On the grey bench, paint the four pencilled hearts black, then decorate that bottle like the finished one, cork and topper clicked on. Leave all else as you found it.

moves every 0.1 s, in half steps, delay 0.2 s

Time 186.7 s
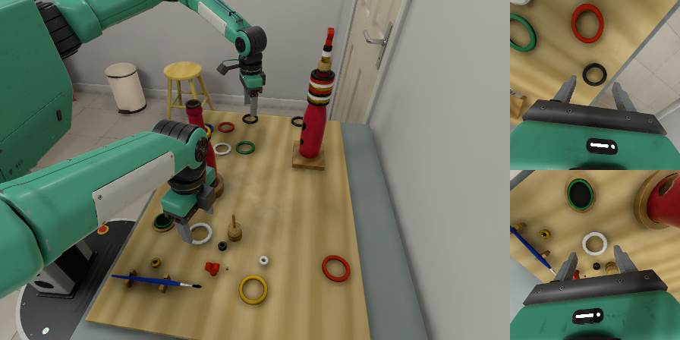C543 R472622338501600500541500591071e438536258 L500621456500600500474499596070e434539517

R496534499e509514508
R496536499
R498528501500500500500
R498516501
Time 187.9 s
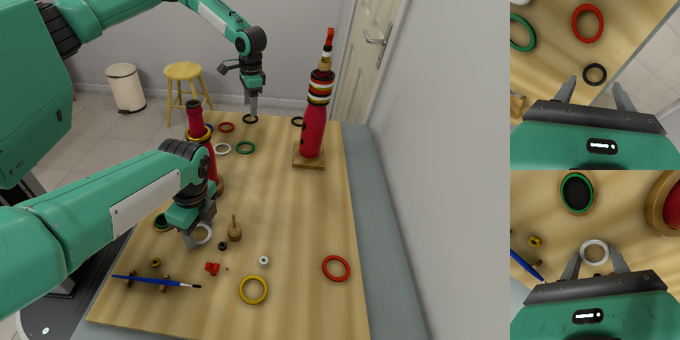C543 R472631338500600500541500591054e439540259 L500621457500600500474499596070e434539517

R500498500500500500490
R499496498
R498480499
R496456501
R497428503
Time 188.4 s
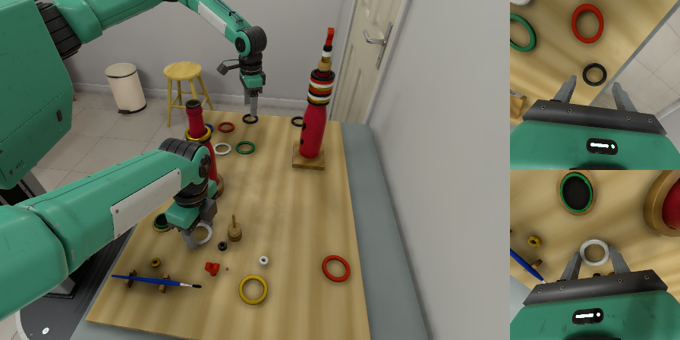C543 R472631338500600500541500591054e439539259 L500621457500600500474499596070e434539517

R499408504500498500500e486456496
R498396507e485448500
R499394511e487450504
R498392515e488452508
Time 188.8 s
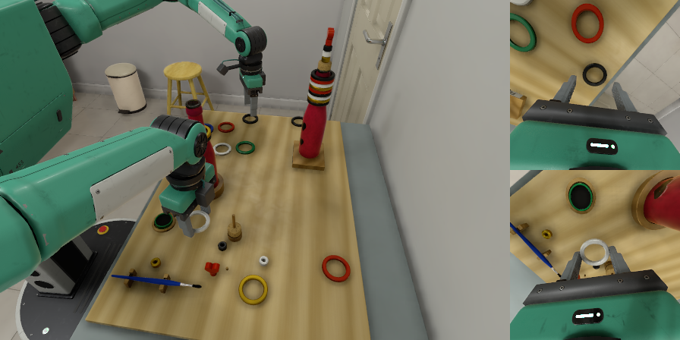C543 R472615339500600500540500591054e436530258 L500620456500600500474499596070e434539517

R499394517500498500500e489452514
R499394523e493452519
R498396528e497456524
R498398536e499454532
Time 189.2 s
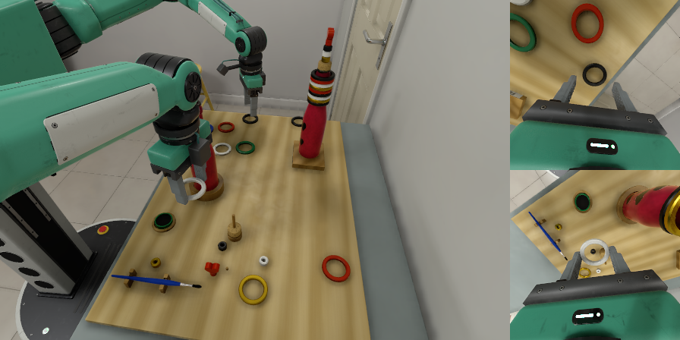C543 R472592342500600500540500592054e433520260 L500621456500600500474499596070e434539517

R499404544500498500500e504456541
R496412557e512460553
R496426570e517464564
R496456583e526474572
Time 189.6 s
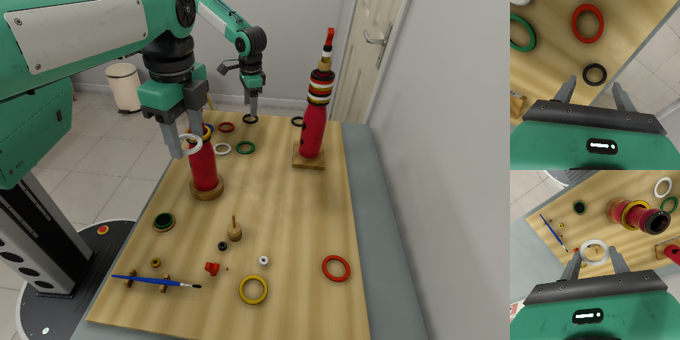C543 R472573349500600500539500592054e433512266 L500621456500600501474499596070e434539517

R494484585502498499500e529484575
R494504571
R494512550
R495510525
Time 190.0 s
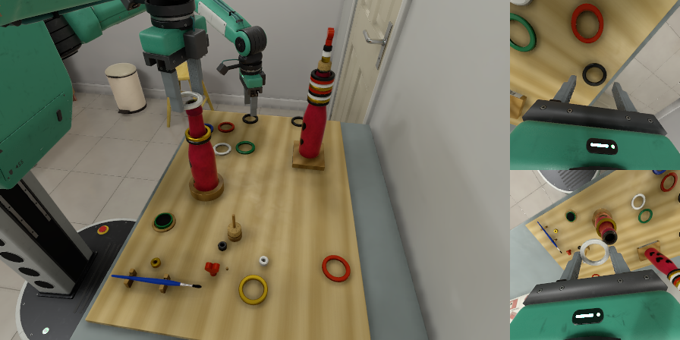C543 R472563368500600500538500593054e439505283 L500621457500600500474500596070e434539517

R497502505500500500500
hold
R497498497
hold
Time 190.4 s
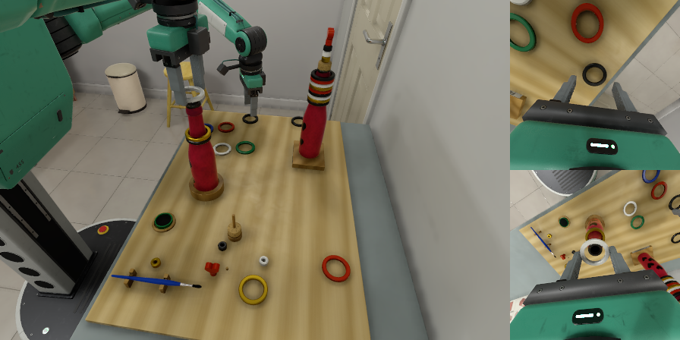C543 R472565373500600500538500592054e440506286 L500621456500600500474499596070e434539516

hold
R501514498 L499512498
R503532497 L499528498
R503552497 L500538500
R501562498 L500538500
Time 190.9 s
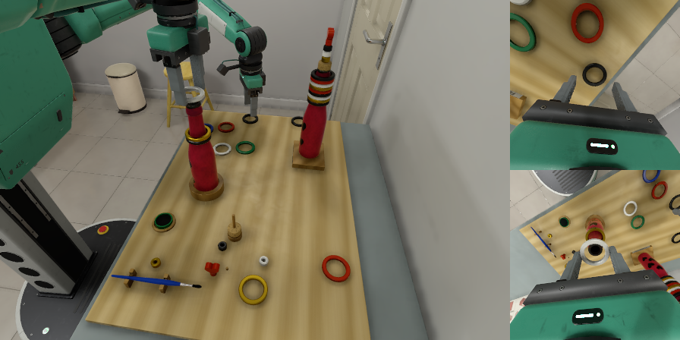C543 R472567373500600500538500592054e441507286 L500623456500600500474500596070e434540516

R498566499e515526502 L499530498
R498562499e513524502 L498518499
R498544499e511520503 L498506499
R498528499
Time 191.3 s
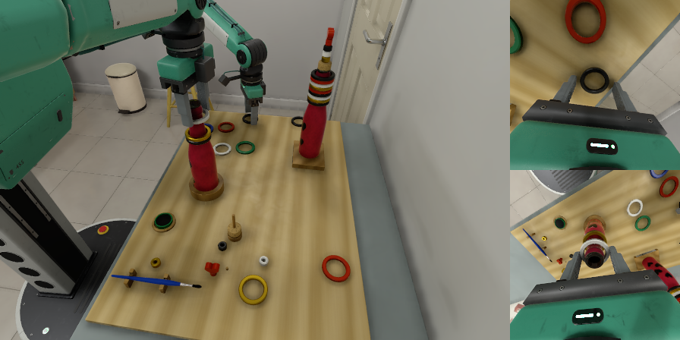C543 R472581373500600500538500593054e444512286 L501630457500600501474499596070e436543516

R498512499
L497500497500500500500
hold
L498500499500500500460
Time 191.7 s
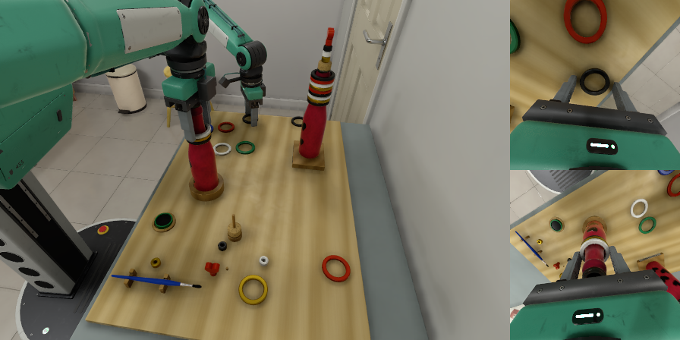C543 R472586373500600500538500592054e445514286 L501631457500600500474500596070e436543516

L498500499500500500460
L498500499500500500460
L498500499500500500490
R498498499500500500516 L497500497500500500490
